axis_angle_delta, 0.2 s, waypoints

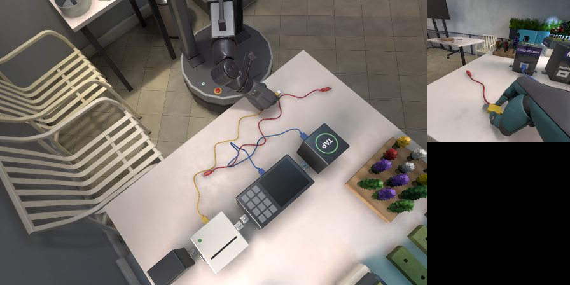R 654 -138 15, -10 53 -84, 98 20 0, 0, tips 17 36 121, 16 63 122, 7 32 70, -8 29 65, -17 31 57. Base. Camera 1014 -484 906, -34 8 -94, 49 87 -10

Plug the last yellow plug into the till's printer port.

position: 0.1 -0.1 2.3; rotation: 0.00 -0.24 -0.97 0.3; thumb: 0.1 1.5 -0.6; index: 0.3 -1.7 -0.5; middle: 0.0 0.0 -0.1; ring: 0.0 0.0 -0.3; little: 0.0 0.0 0.1
